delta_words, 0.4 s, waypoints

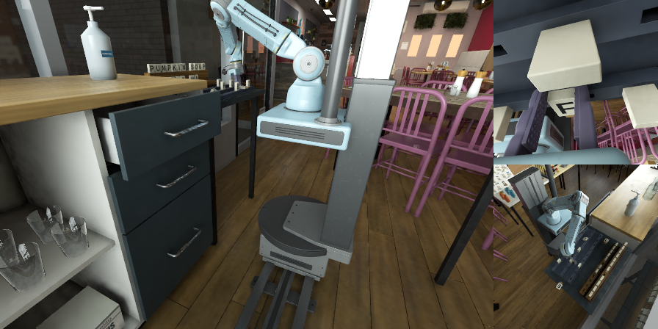R -36 145 1379, 19 98 -8, 34 1 94, 31. Base. Camera 982, 1 42 91, 100 -3 0

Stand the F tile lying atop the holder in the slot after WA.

R up 5 close 10 B500500500
